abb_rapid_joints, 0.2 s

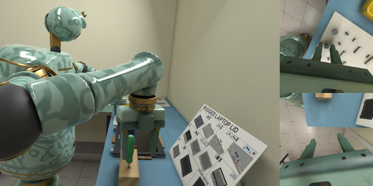R joints 130 82 -106 128 -121 122 -93, 360 -362 235, 1 0 -100, 99 13 1, 66. L joints 75 87 -87 97 -118 81 85, 389 534 34, 0 1 -100, 99 14 0, 23. Torso joints 288. Base. Camera 258 -793 488, 21 96 -21, 98 -20 7
T_ROB_R: MoveAbsJ [129.6,82.5,-105.8,128.5,-120.5,122.1,-93.1], vmax, fine, tool0;
T_ROB_R: g_MoveTo 65.8;
T_ROB_L: MoveAbsJ [74.8,87.0,-87.2,96.6,-117.6,81.4,85.2], vmax, fine, tool0;
T_ROB_L: g_MoveTo 23.3;
Set_torso [287.8];
Set_base [0.0,0.0,0.0];

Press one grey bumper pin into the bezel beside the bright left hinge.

T_ROB_L: MoveAbsJ [74.9,86.9,-87.1,96.5,-117.6,81.6,85.1], vmax, fine, tool0;
T_ROB_L: g_MoveTo 0.0;
Set_base [0.0,-0.1,0.0];
